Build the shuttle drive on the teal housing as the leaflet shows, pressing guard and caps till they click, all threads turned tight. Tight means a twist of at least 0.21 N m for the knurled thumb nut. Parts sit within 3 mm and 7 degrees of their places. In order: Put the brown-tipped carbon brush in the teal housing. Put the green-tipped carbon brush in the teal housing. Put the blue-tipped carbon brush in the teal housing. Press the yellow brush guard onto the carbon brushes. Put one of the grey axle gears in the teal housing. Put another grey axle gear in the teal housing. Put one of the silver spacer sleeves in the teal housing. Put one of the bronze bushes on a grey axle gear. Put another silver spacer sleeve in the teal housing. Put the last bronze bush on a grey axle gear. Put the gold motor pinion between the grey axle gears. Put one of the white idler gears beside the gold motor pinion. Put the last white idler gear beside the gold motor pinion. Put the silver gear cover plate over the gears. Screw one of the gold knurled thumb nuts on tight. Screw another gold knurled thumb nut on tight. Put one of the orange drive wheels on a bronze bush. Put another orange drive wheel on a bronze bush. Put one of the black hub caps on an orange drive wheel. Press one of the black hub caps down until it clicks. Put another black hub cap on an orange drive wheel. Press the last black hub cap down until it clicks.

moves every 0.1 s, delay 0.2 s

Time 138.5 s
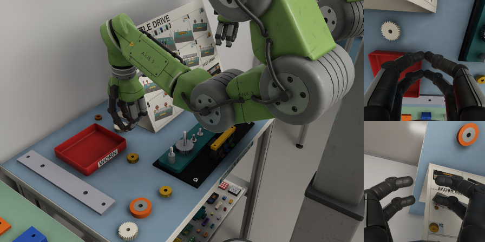C537 R543635542500600501467501406032t518476631i518524631m482524631r482476631e577593475 L469647435500600500584500446000t518506646i518493646m482493646r482506646e524592381

hold
Lt500501500i500500501m500499500r500501500
Lt500514504i500483505m500483505r500518505
Lt500542507i500461507m500457507r500535507
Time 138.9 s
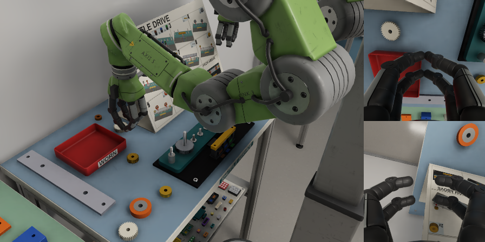C537 R544635541500600501467501406032t518476631i518524631m482524631r482476631e577593475 L469646435500600500584500446000t518506646i518493646m482493646r482506646e524592381

Lt500558502i500440500m500450503r500557502
Lt500547497i500454497m500458498
Lt500527494i500467493m500468493r500535493
Lt500513496
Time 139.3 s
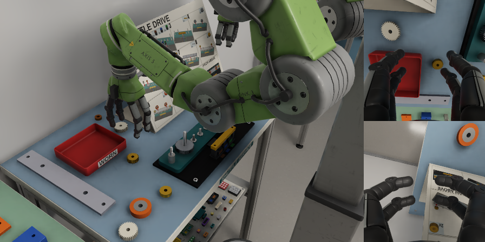C537 R543635542500600501467501406032t518476631i518524631m482524631r482476631e577593475 L469647435500600500584500446093t518556652i518447653m482450653r482550653e524592381

Li500493498
Li500498499r500503499
L499498499501499500500t500497500i500504501m500503501r500497501
L496495500502499499500t500492502i500510503m500510503r500490503
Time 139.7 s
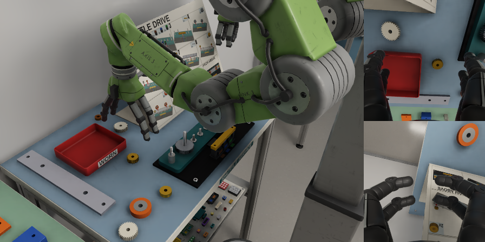C537 R543635541500600501467501406032t518476631i518524631m482524631r482476631e577593475 L469647435500600500584500446126t518575647i518425647m482426647r482574647e524592381

L493494501504498497500t500495500i500504500m500505500r500495500
L491496503505498496500t500498500i500502500m500502500r500498500
L490499503506498496500t500502499i500496498m500496498r500503498
L489501503507498496500t500498499i500501498m500501499r500499499
